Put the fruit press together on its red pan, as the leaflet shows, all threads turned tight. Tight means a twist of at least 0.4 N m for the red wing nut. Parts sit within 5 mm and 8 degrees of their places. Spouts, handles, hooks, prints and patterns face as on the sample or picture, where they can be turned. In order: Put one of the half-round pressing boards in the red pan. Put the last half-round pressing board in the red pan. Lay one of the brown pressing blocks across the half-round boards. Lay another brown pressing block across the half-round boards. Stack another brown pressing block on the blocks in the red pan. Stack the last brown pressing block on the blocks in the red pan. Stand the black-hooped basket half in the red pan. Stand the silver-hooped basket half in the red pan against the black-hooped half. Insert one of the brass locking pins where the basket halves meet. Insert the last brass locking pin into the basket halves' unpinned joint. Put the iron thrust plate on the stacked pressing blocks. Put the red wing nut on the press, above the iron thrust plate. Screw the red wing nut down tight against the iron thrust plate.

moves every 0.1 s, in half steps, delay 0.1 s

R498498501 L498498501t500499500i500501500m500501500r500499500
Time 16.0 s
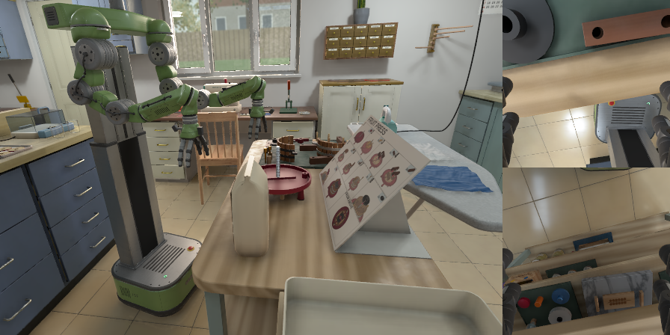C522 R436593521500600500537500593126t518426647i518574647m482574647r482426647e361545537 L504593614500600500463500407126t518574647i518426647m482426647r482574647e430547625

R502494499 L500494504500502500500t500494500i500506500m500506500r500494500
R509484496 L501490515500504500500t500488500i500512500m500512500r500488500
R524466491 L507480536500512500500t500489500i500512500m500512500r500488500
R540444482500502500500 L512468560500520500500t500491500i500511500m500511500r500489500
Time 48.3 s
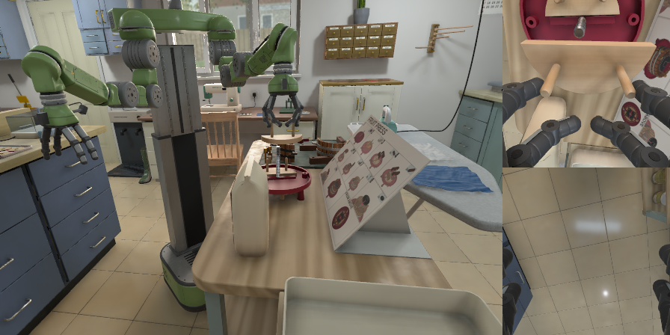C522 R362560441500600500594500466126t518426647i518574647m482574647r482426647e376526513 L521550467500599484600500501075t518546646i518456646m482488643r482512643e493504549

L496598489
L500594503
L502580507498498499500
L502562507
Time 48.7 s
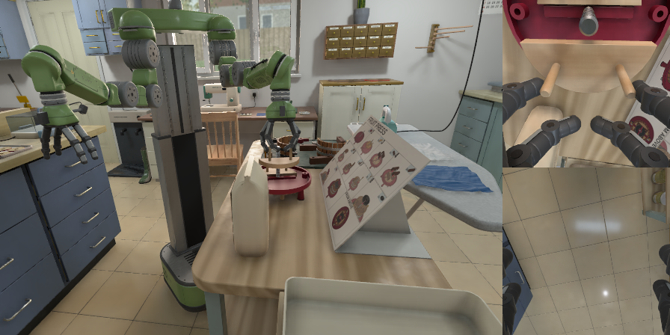C522 R363560442500600500594500466126t518426647i518574647m482574647r482426647e376525513 L520569464500599483600501504075t518546646i518456646m482488643r482512643e492512546

L501546506
L499526504
L501512506
L501504506
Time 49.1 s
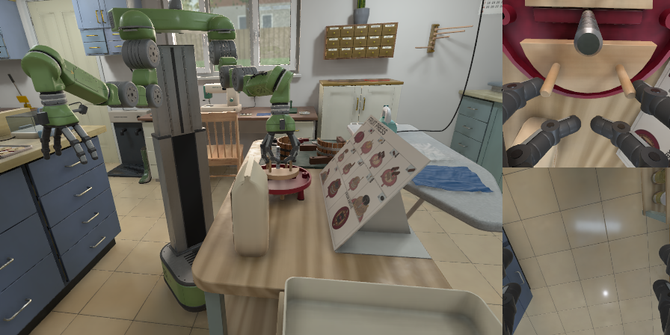C522 R362560441500600500594500466126t518426647i518574647m482574647r482426647e376525513 L520578464501599483600500505075t518546646i518456646m482488643r482512643e491518547

hold
hold
hold
hold
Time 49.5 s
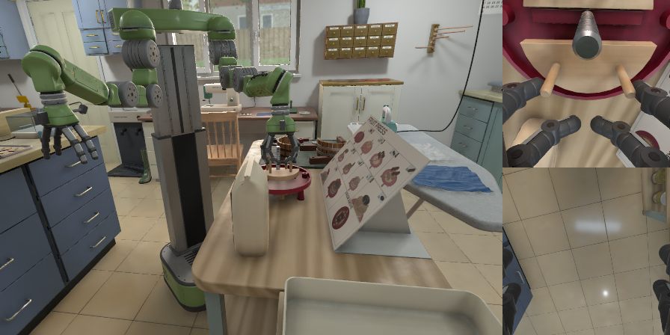C522 R362560442500600500594500466126t518426647i518574647m482574647r482426647e376525513 L520579464500598483600500505075t518546646i518456646m482488643r482512643e491518547

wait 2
L501496506
hold
L501498506
L501498506
hold
L499500507
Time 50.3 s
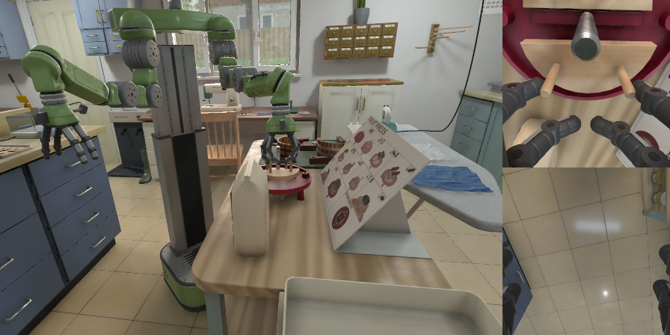C522 R362560442500600500594500466126t518426647i518574647m482574647r482426647e376525513 L521578464500598483600500505075t518546646i518456646m482488643r482512643e491518547

L498504509
L497510513
L498518516
L496522518
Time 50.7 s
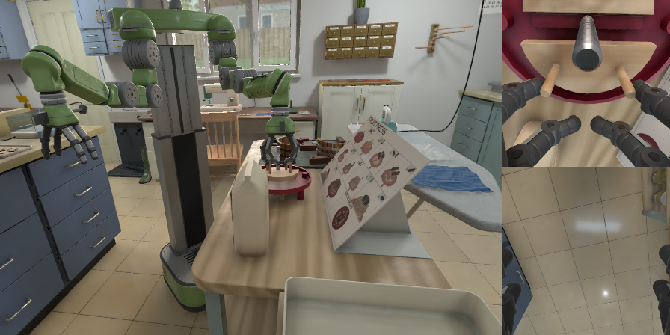C522 R362560442500600500594500466126t518426647i518574647m482574647r482426647e376525513 L520580465500598483600500505075t518546646i518456646m482488643r482512643e491520548

L497522513
L498518509
L501512506
L500506503
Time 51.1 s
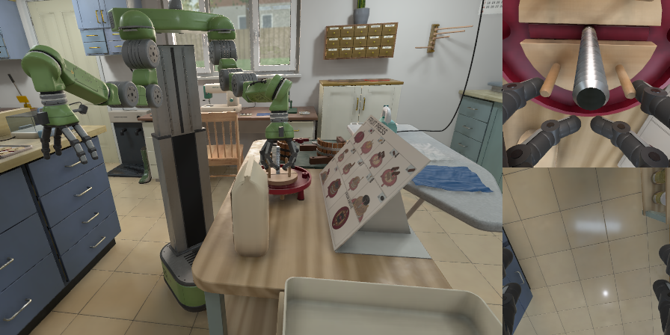C522 R362560442500600500594500466126t518426647i518574647m482574647r482426647e376525513 L520585467500598483600500505075t518546646i518456646m482488643r482512643e490524550

L500502503
L499500504
hold
hold
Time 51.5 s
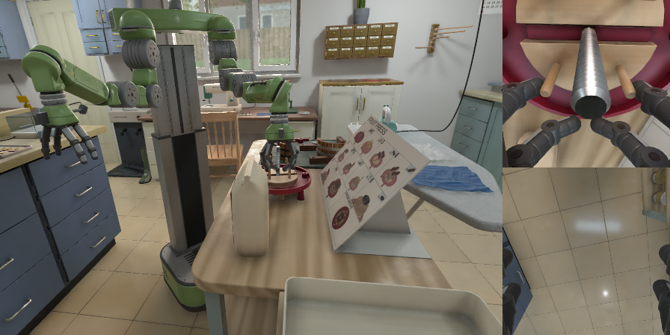C522 R362560441500600500594500466126t518426647i518574647m482574647r482426647e376525513 L520586467500598483600500505075t518546646i518456646m482488643r482512643e490524550

hold
Lt500492500i500511500
Lt501500500i500500501
Lt500501500i500499500m500499500r500501500
Lt500502500i500499500m500498500r500502500
Lt500502500i500499499m500497500r500503500
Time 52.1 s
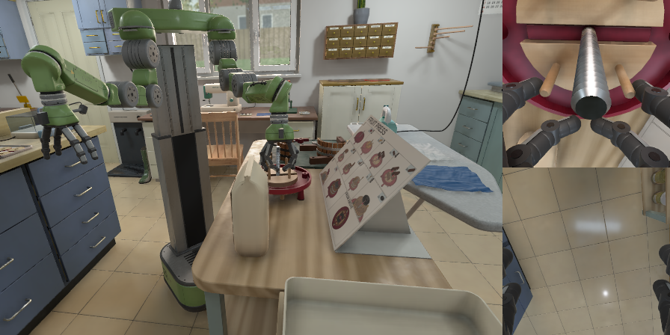C522 R362560442500600500594500466126t518426647i518574647m482574647r482426647e376525513 L520586467500598483600500505078t519548646i518454647m482488643r482512643e490524550

Lt500503500i500498500m500496500r500504500
Lt500508500i500492500m500484503r500516503
Lt500512500i500487500m500472504r500528504
Lt500509500i500490500m500468503r500532503
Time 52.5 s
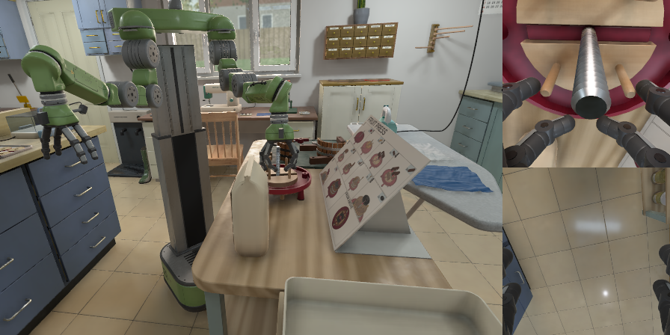C522 R362560442500600500594500466126t518426647i518574647m482574647r482426647e376525513 L520586467500598483600500505089t519554647i518449647m482478644r482522644e490524550

Lt500503500i500496500m500475501r500525501
Lt500498500i500502500m500485500r500515500
Lt500496500i500504500
Lt500495500i500505500
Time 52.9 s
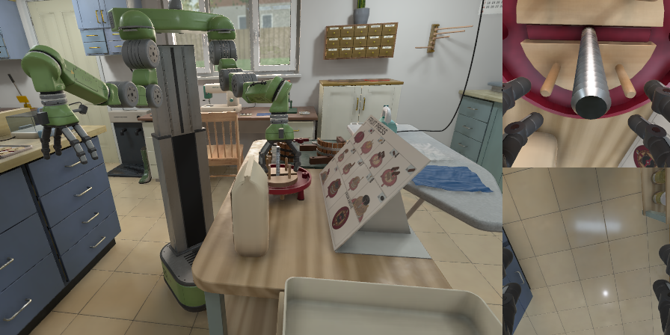C522 R362560442500600500594500466126t518426647i518574647m482574647r482426647e376525513 L520586467500598483600500505100t519559647i518443647m482449647r482551647e490524550

Lt500495500
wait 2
L501488506
L501474506
L502448514500496500500
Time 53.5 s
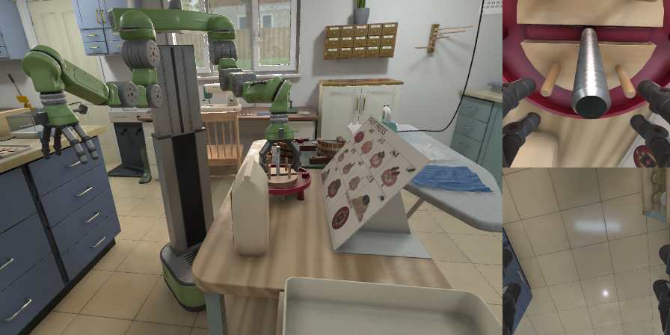C522 R362560442500600500594500466126t518426647i518574647m482574647r482426647e376525513 L520585467500598483600500505090t519553647i518447647m482448647r482552647e490524550

L502430527502490501500t500498500i500502500m500503500r500497500e499488512
L506420553504482501500t500492500i500508500m500508500r500492500e500496523
L511428577506476502500t500489500i500512500m500512500r500488500
L516448596509472502500t500490500i500512500m500512500r500488500
